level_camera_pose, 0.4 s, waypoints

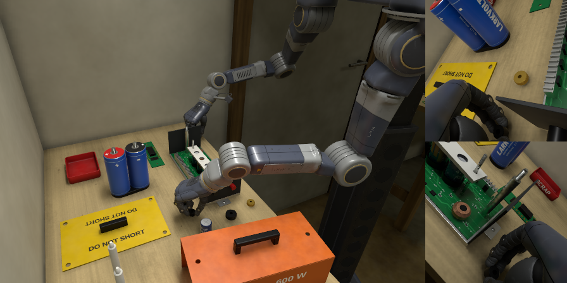R -49 586 1012, 0 100 0, -74 0 -67, 10, tips 15 33 124, 23 58 125, 6 59 125, -11 42 56, -22 42 51. L -43 587 600, 0 100 0, 95 0 -31, 10, tips 15 -32 124, 24 -56 125, 6 -57 125, -10 -43 56, -22 -42 51. Base. Camera 611, 1 51 86, 100 -3 0
R488646503500600500426500433010t500500500i500500500m500500500r500500500l500500500 L489647400500600500595500469010t500500500i500500500m500500500r500500500l500500500 B500500500

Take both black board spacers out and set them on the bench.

R488649503500600500426500433000t500510497i499496499m500495498r501500500l501500500 L489649400500600500595500469000t501493498i499506498m501503498r500501500
